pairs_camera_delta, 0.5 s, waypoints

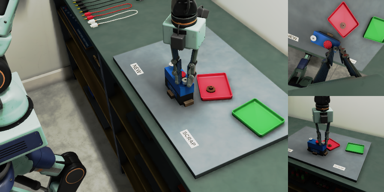R 113 -52 1011, 8 74 67, 89 25 -37, 22. Base. Camera 761, -7 -74 -67

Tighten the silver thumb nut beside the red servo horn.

position x=+3 y=+1 z=+0 rotation rx=-1.3 ry=-12.9 rz=-11.6 grip=+4 | base forward=+0 left=+0 turn_left=+0.0
